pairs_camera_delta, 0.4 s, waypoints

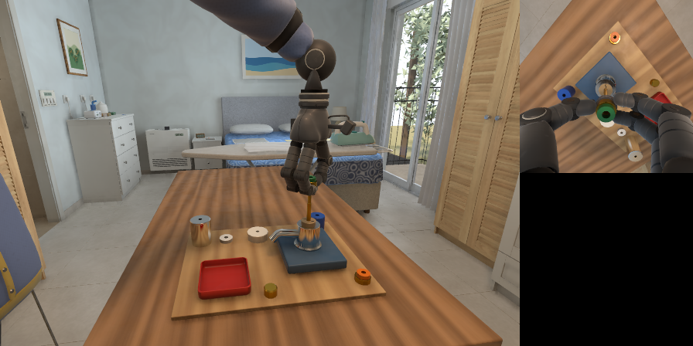R 110 36 596, 1 96 28, -62 23 -75, 23, tips 0 -26 158, 15 20 160, -15 19 160. Base. Camera 1197, -1 -96 -28

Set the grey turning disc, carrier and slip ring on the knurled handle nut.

position x=-4 y=-23 z=-10 rotation rx=+0.2 ry=+0.5 rz=-0.1 grip=-14 thumb thumb_x=+0 thumb_y=+7 thumb_z=-3 index index_x=+0 index_y=-6 index_z=-3 middle middle_x=+0 middle_y=-6 middle_z=-2 | base forward=+0 left=+0 turn_left=+0.0
